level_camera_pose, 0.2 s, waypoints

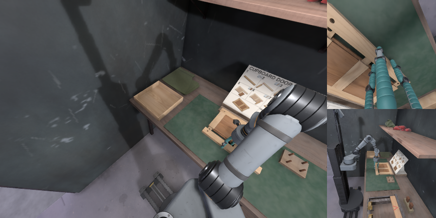R 398 728 254, -1 100 -1, -70 -2 -71, 60. Base. Camera 1589, 0 80 60, 100 0 0
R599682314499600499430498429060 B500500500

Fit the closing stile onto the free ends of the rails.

R601682315500600500430500429049
